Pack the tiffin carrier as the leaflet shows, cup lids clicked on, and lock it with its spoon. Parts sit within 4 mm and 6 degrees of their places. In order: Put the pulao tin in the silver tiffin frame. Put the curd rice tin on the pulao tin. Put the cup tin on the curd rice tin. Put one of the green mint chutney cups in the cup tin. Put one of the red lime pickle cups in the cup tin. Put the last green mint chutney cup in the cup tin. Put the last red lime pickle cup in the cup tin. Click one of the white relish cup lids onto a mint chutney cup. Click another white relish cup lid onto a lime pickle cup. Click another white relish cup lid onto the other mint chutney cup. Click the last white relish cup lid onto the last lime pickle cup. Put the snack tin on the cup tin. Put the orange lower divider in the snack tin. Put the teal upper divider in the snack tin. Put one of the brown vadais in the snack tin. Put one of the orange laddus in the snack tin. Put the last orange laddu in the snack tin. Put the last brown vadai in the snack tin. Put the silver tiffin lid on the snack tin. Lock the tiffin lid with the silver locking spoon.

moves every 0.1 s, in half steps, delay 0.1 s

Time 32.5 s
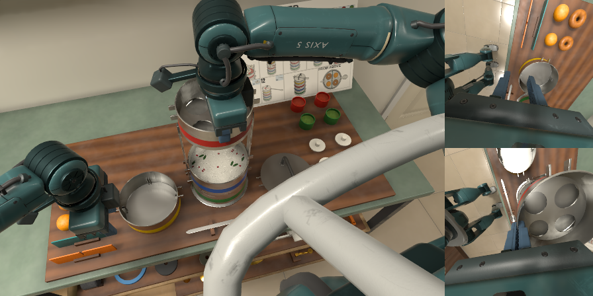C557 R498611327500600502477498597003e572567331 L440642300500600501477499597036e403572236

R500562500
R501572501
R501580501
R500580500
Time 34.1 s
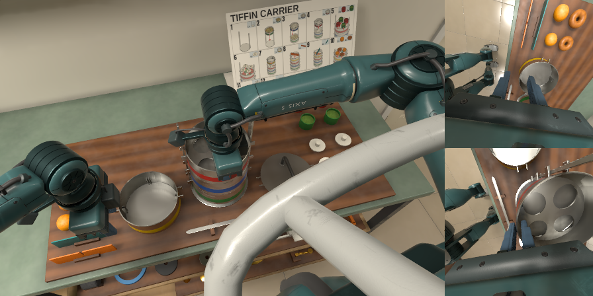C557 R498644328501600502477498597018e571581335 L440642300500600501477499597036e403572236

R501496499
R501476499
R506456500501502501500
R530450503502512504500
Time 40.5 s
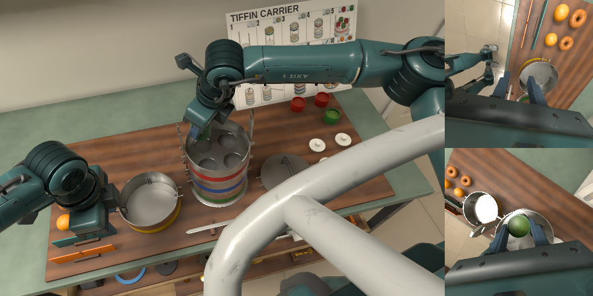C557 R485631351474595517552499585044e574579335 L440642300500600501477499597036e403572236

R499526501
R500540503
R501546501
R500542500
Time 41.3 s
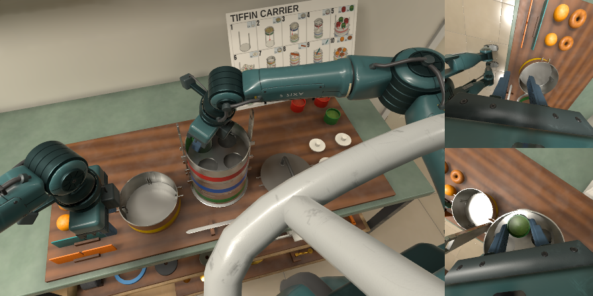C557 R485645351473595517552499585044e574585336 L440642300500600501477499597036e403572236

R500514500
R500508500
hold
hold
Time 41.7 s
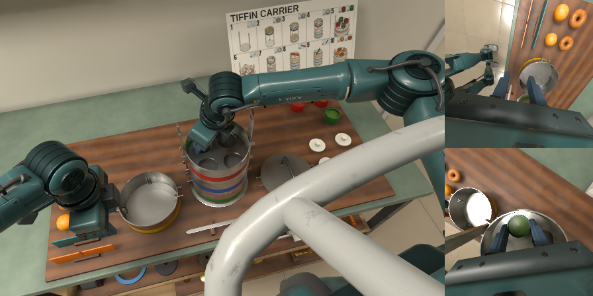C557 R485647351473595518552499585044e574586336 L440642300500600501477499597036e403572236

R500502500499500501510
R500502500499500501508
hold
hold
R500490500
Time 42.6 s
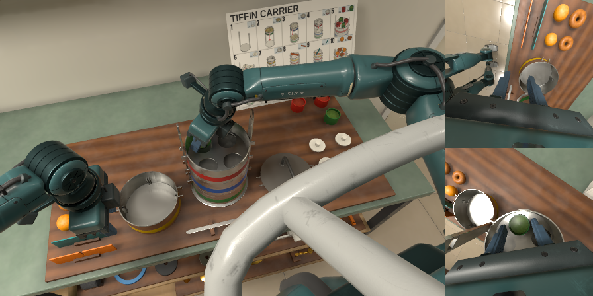C557 R485640351472595517552500585052e574583336 L440642300500600501477499597036e403572236

R524448536500516500500
R543464559500526500500
R560484580500534500500
R574506590499542499514
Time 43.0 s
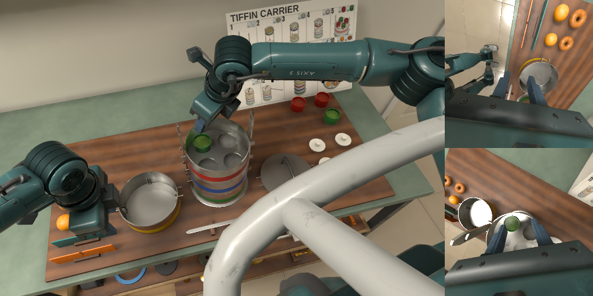C557 R492631360475595521564499577052e580579336 L440642300500600501477499597036e403572236

R583524587499546499500
R584538577500544500500
R585550570500544500500
R585558562500542500500
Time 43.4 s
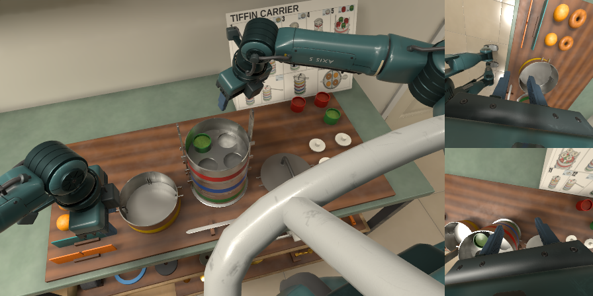C557 R509637378483595527585500553066e589583336 L440642300500600501477499597036e403572236

R586564560500542500500e535524500
R584564559500542500500e527524500
R586564557501542499500e523522499
R584564556501542499500e517526499
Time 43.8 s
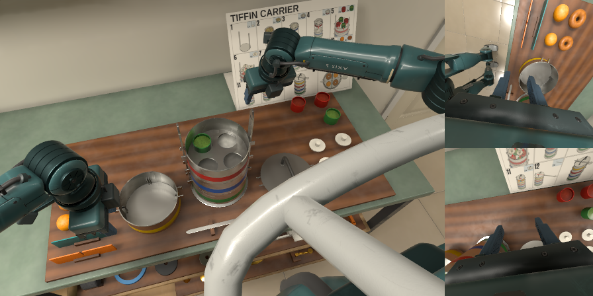C557 R528650391492595530597500523066e595589336 L440642300500600501477499597036e403572236

R586562557500542500500
R583562555500542500500
R581562553500540500500
R570556548500536500500
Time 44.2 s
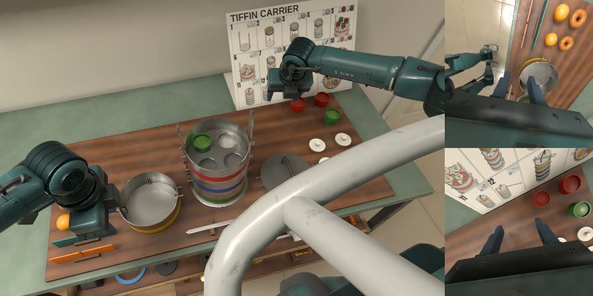C557 R546664403502595531600500492066e597596336 L440642300500600501477499597036e403572236

R558546540500530500500
R544532529501522499500
R531522520501514499500
R517512511500508500500
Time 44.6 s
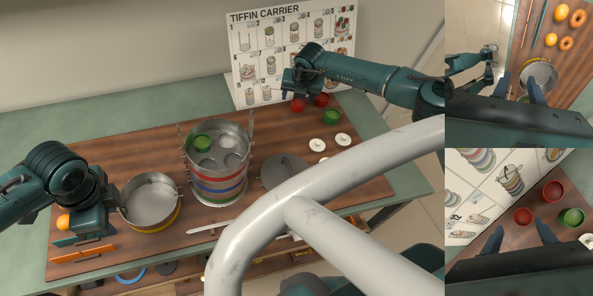C557 R558673411509595530596500472066e594601336 L440642300500600501477499597036e403572236

R506506505
hold
hold
hold
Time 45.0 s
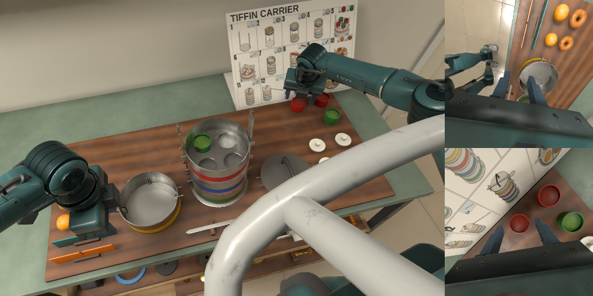C557 R559674412509595529595500470066e594602336 L440642300500600501477499597036e403572236

hold
R500514500
R500528500501500499491
R500532500
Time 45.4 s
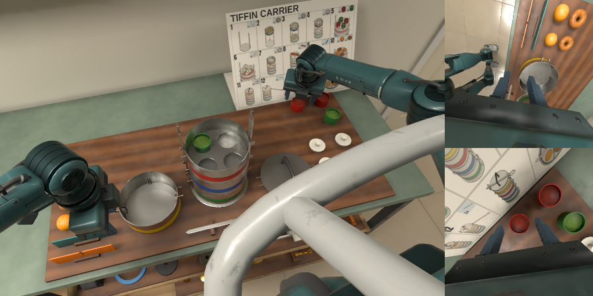C557 R559677412510595530595500470065e593603336 L440642300500600501477499597036e403572236

R501524501500500500473
R500514500
hold
R499502499
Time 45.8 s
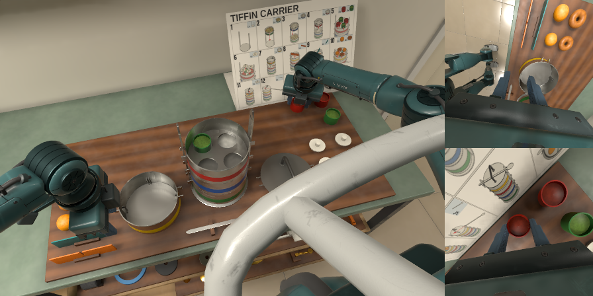C557 R559680412510595530595500470044e592605336 L440642300500600501477499597036e403572236

R499500499
R496484496500502500492
R488462489
R472438477500502500500
R455426464500504500500
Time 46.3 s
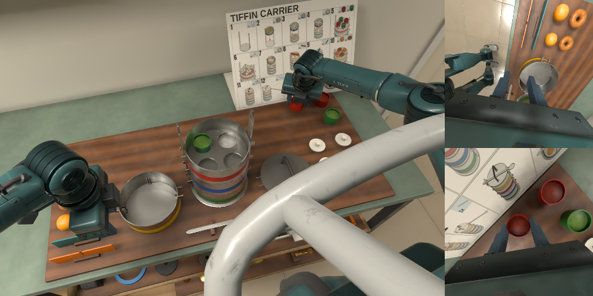C557 R557675411510595530595500469044e594600336 L440642300500600501477499597036e403572236

R439424451500508500500
R430428443500508500500
R424430441500508500500
R423430439499508499500e470454500
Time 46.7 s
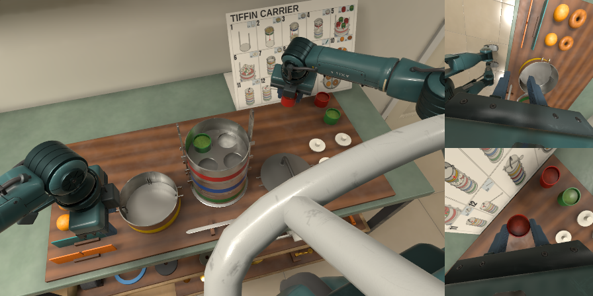C557 R544659400511595530594500465044e593591336 L440642300500600501477499597036e403572236

R423432439497508500500
R421432438499508501500
R423436439500508500500
R421434438500508500500
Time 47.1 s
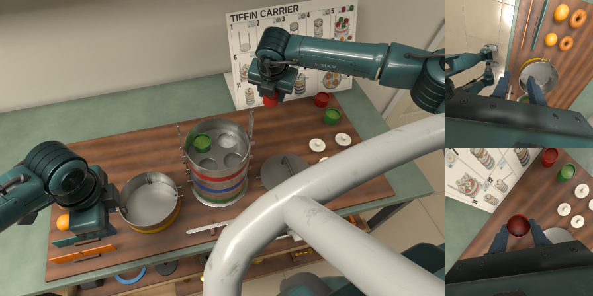C557 R527644387512595529591501459044e584583336 L440642300500600501477499597036e403572236

R424438435500508500500
R424442432500508500500
R426454427500508500500
R433470422500508500500
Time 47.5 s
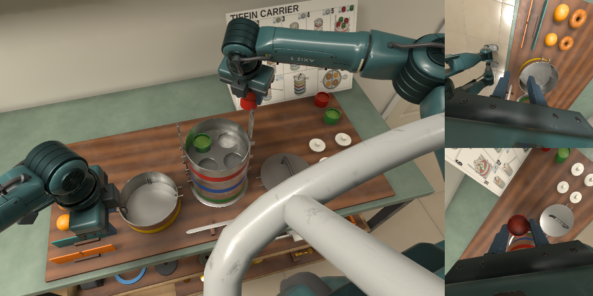C557 R511631372514595528588501453044e572576334 L440642300500600501477499597036e403572236

R450492427500508500500
R469508436499506501500
R481514453499504501500
R492512468
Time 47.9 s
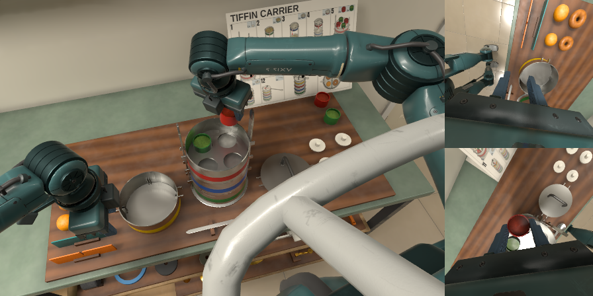C557 R501630357515595528586501449044e566575333 L440642300500600501477499597036e403572236

R496506483499502499500
hold
hold
hold
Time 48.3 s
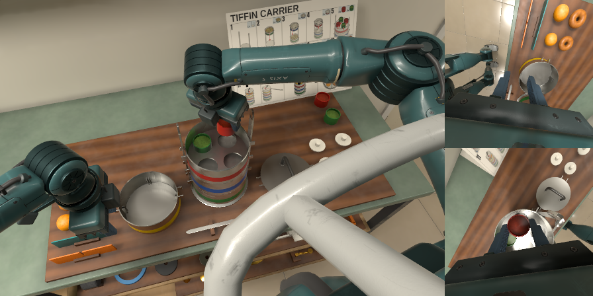C557 R500631354516595527585500448044e565576333 L440642300500600501477499597036e403572236

hold
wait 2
R500508500504500496500
R500518500508500494500
R500534500
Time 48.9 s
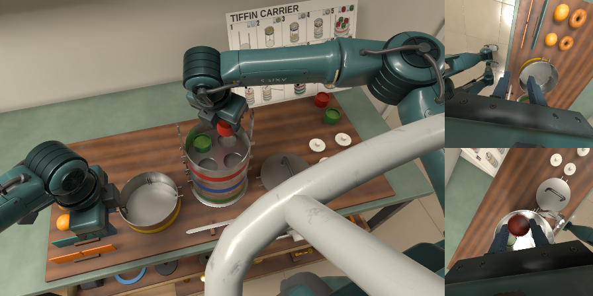C557 R500633354518594529585500448044e564576333 L440642300500600501477499597036e403572236

R500542500
R500544500
R499536501
R500528500
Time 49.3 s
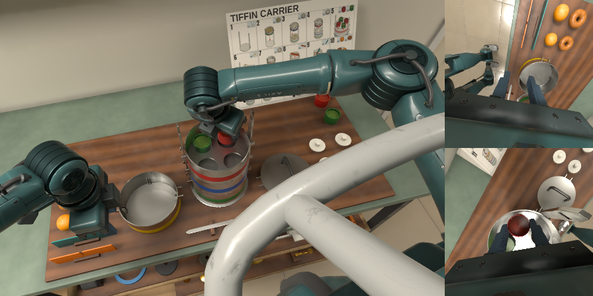C557 R500642355519594530585500448044e563580333 L440642300500600501477499597036e403572236

R500522500
R500520500
R500516500
hold
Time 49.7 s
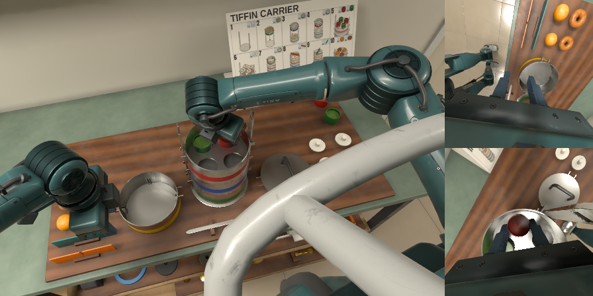C557 R500646355519594530585500448044e563582334 L440642300500600501477499597036e403572236

hold
R500504500499500499510
R500504500499500499508
hold
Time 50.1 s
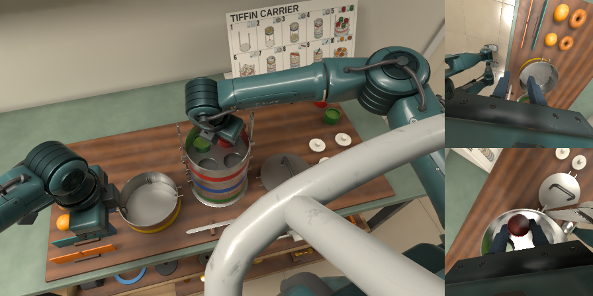C557 R500647355519593530585499448052e563583334 L440642300500600501477499597036e403572236

hold
R500496500
R500480500
R500462500501500501500e504472496
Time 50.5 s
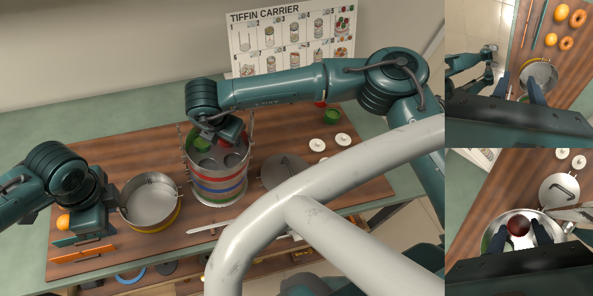C557 R500645355519594530585499448052e563582334 L440642300500600501477499597036e403572236

R499448501
R496444504500496500500
R488446522496486502500
R486456542492476503500
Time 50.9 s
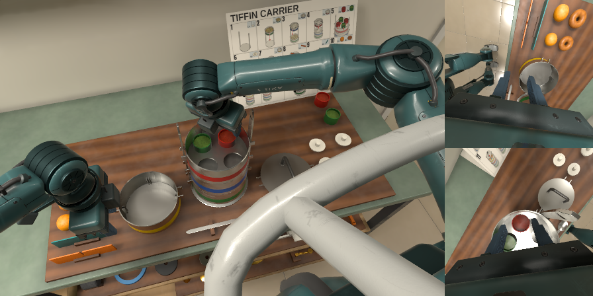C557 R499634356517594530588500452052e563576332 L440642300500600501477499597036e403572236

R502478559487462505500
R527500565483452506514
R553522563482446505500
R573536554482444505500
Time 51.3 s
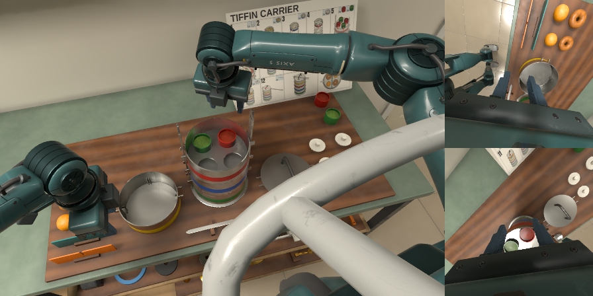C557 R504633369505597523598499483063e572579335 L440642300500600501477499597036e403572236

R587546545482442502500
R592550536482442499500
R598554533481440496500
R600554533480442495500
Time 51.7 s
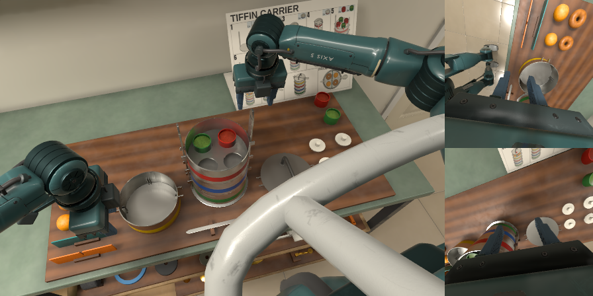C557 R524643378498600509597500526066e590587336 L440642300500600501477499597036e403572236

R600552533481442491500
R602552531483442489500
R602552531484442488500
R603552533487442488500
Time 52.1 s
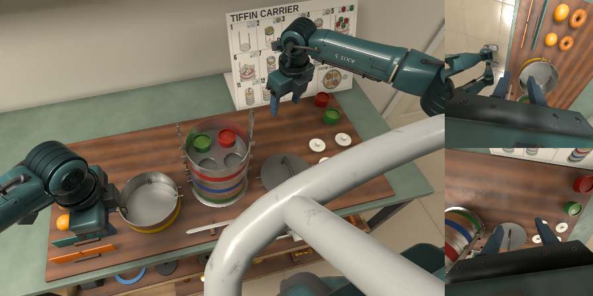C557 R546655385504600496577499564066e597593336 L440642300500600501477499597036e403572236

R603552536488442486500
R605552537488442483500
R600550536489444482500
R595546536492446485500
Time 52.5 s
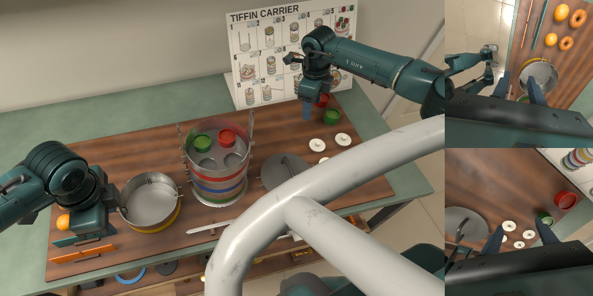C557 R568666392519598492544499590066e598598336 L440642300500600501477499597036e403572236

R582540532494454486500
R566532526498462487500
R547524519498472490500
R530514514500482494500
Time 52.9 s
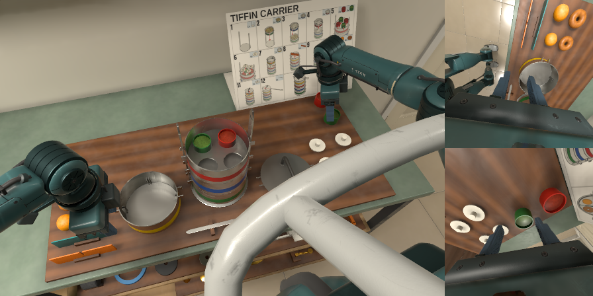C557 R583673398529596495517500599066e598602335 L440642300500600501477499597036e403572236

R513508507
R504504501501498499500
hold
hold
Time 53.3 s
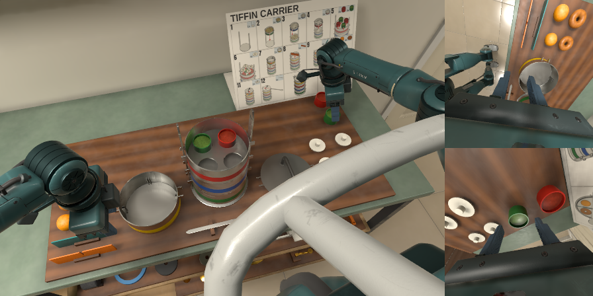C557 R585674399531595497513499599066e598602335 L440642300500600501477499597036e403572236

R500498500
hold
hold
hold
R501514501
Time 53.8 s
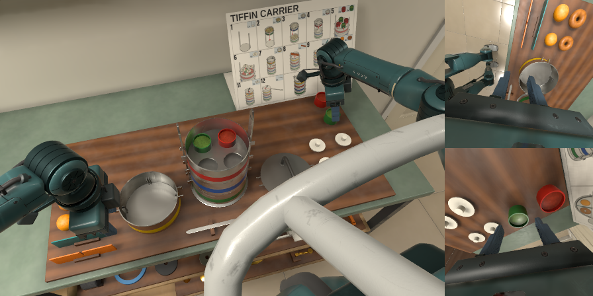C557 R585674399531595497513499599066e598602335 L440642300500600501477499597036e403572236

R503528500500500500491
R501530499
R500522500500500500478
R500514500
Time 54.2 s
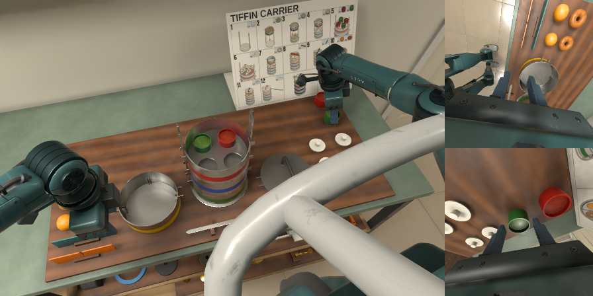C557 R585679399531595497513499599048e597605335 L440642300500600501477499597036e403572236

hold
hold
R500500500
R496484496500500500492
R488462489500502500500
